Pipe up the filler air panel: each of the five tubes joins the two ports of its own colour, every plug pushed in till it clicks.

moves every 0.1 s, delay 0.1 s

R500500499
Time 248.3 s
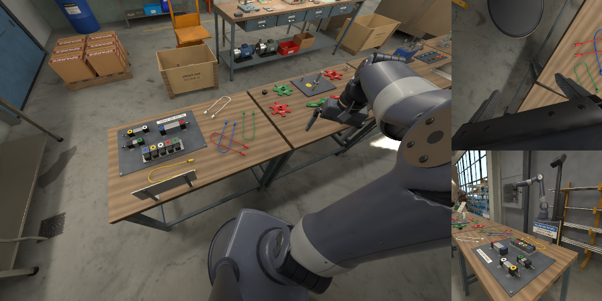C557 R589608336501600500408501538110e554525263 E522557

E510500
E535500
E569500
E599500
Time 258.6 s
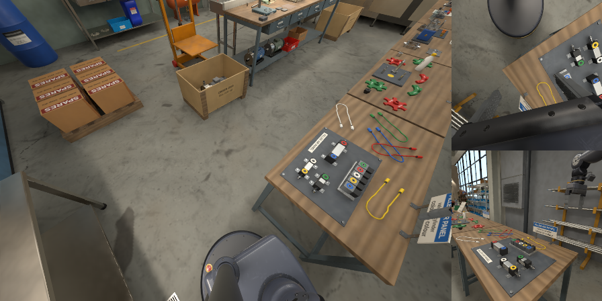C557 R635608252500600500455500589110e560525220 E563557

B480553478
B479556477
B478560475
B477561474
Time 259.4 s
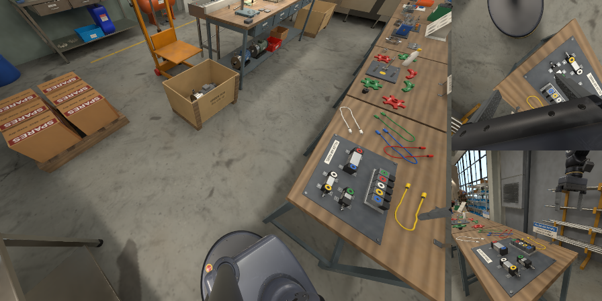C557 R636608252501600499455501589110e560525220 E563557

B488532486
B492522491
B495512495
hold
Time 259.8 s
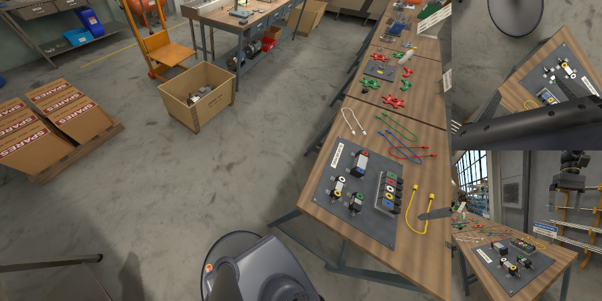C557 R636608252501600499455501589110e562525218 E563557

hold
hold
hold
hold
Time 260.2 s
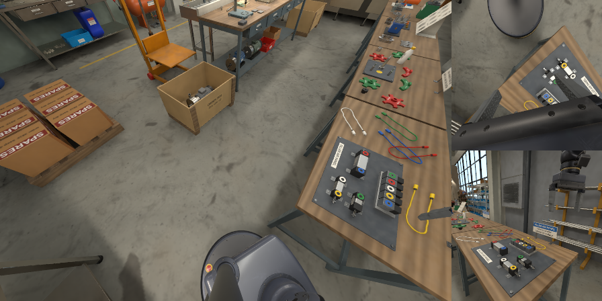C557 R635608252501600500455501589110e562525219 E563557

hold
hold
B499503498
B498512494
B496523487
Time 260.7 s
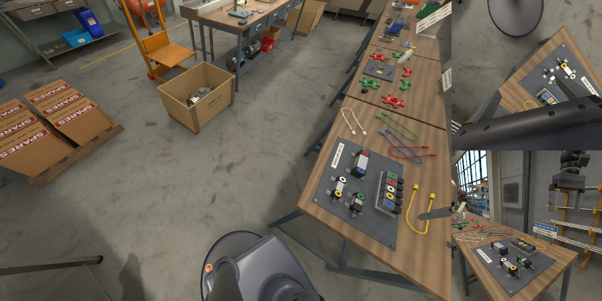C557 R635608252500600500455500589110e561525220 E563557

B494535481
B492544476
B490552472
B489559467
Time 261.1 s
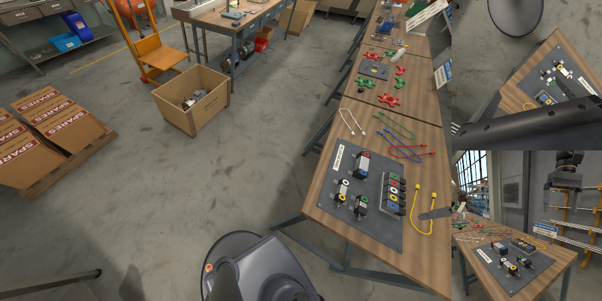C557 R635608252500600500455500589110e559525221 E563557

B490562466
B490564465
B489563465
B489560466
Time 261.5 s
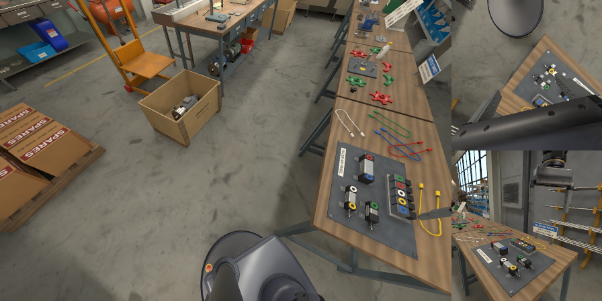C557 R635608252501600500455501589110e560525221 E563557

B491555469
B492548473
B493540478
B494529484
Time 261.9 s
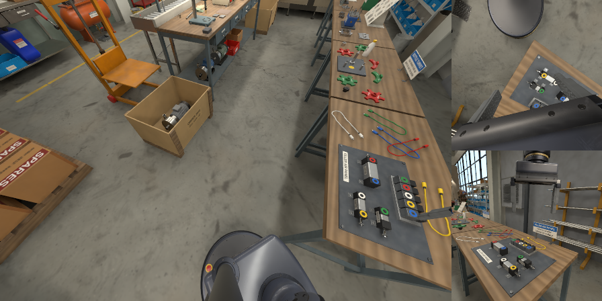C557 R635608252501600499455501589110e561525220 E563557

B497517491
B499508496
B501508496
B503517491
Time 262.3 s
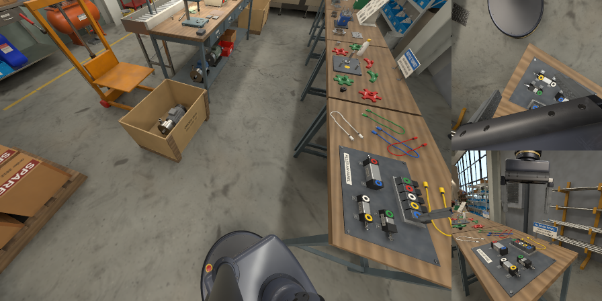C557 R636608252501600500455501589110e562525219 E563557

B505529484
B507540478
B509548474
B511555470
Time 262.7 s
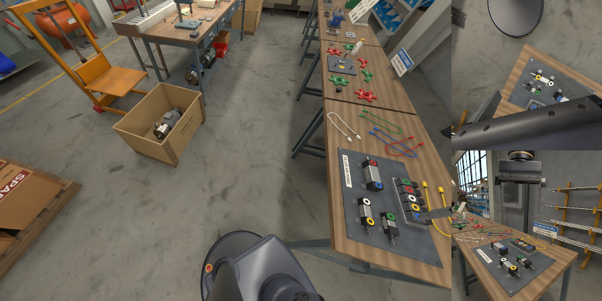C557 R635608252500600500455500589110e561525222 E563557

B512560468
B512563466
B512564465
B512561467
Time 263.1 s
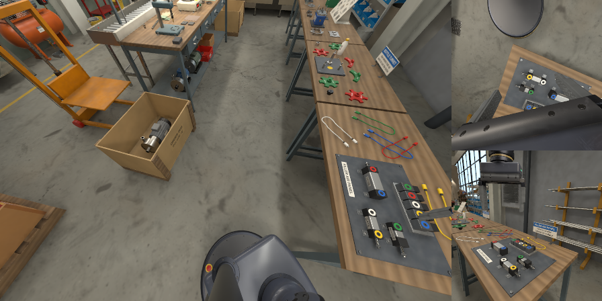C557 R635608252501600500455501589110e561525222 E563557

B511557469
B510551472
B508543476
B506534482
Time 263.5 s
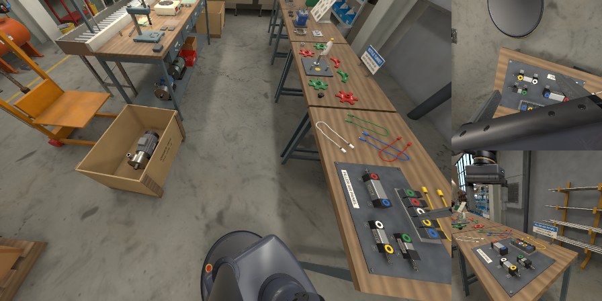C557 R635608252501600499455501589110e561525220 E563557

B504524487
B502512493
B503506496
B507509494
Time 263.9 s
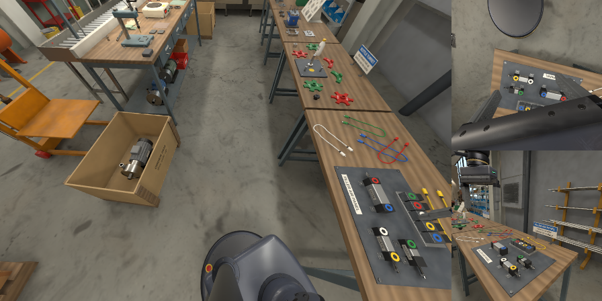C557 R636608251501600499455501589110e562525218 E563557

B513519488
B519530481
B525538476
B530544471
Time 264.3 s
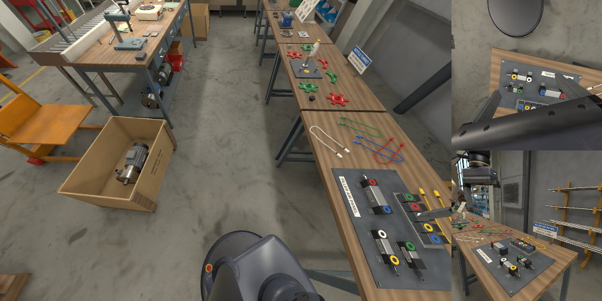C557 R635608252501600500455500589110e562525222 E563557

B533549468
B535551466
B536553465
B536552465
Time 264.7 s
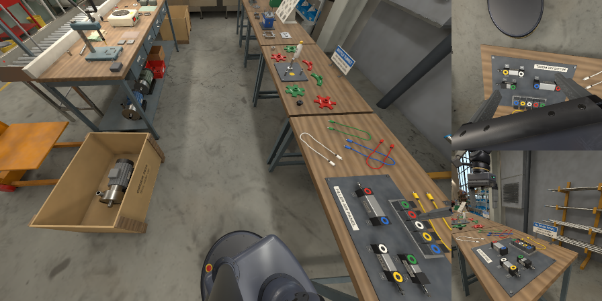C557 R635608252501600500455501589110e562525222 E563557

B534550467
B531545471
B527540473
B521532478
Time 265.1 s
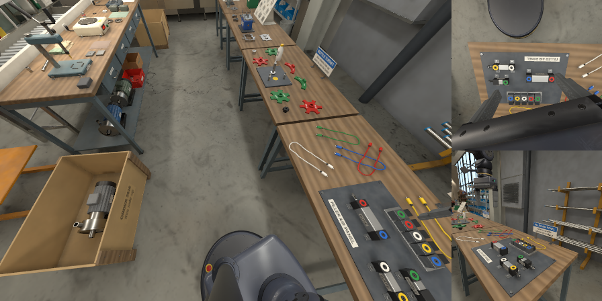C557 R635608252501600499455501589110e562525220 E563557

B515523485
B509514491
B504506496
B504507496
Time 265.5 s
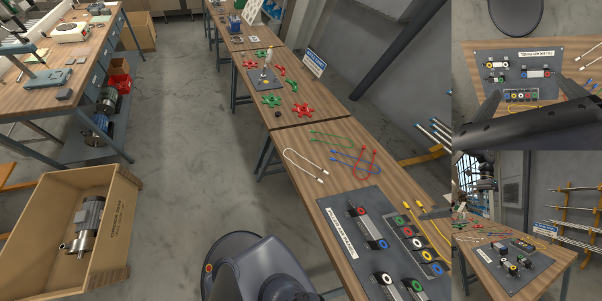C557 R635608252500600499455501589110e562525218 E563557

B509515491
B516526484
B523535478
B527542474
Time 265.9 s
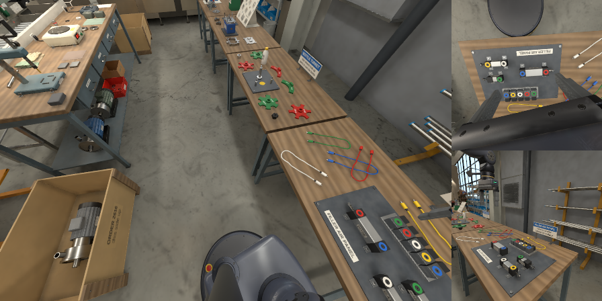C557 R635608252501600500455500589110e562525222 E563557

B530546471
B533551468
B535554466
B535555465
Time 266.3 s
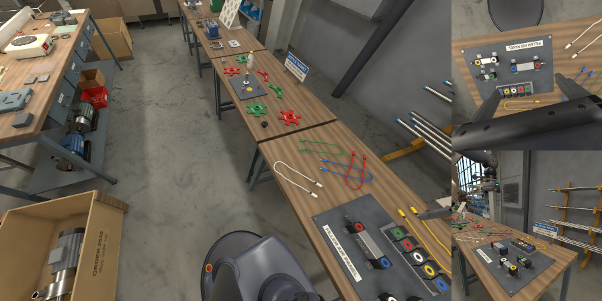C557 R635608252501600500455500589110e562525222 E563557

B534553467
B532549469
B529544472
B524538476
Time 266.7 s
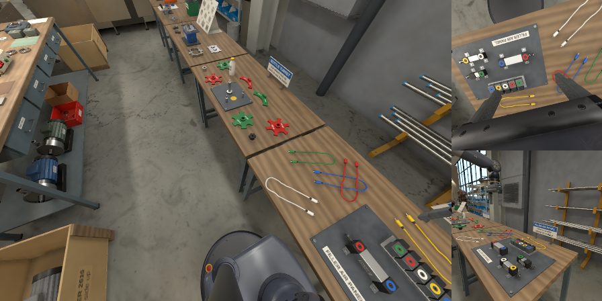C557 R635608252501600499455501589110e562525221 E563557

B519530481
B514522486
B508512492
hold
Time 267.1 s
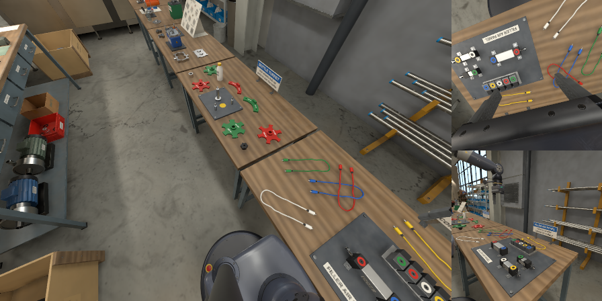C557 R635608252500600499455501589110e562525219 E563557

hold
hold
hold
hold
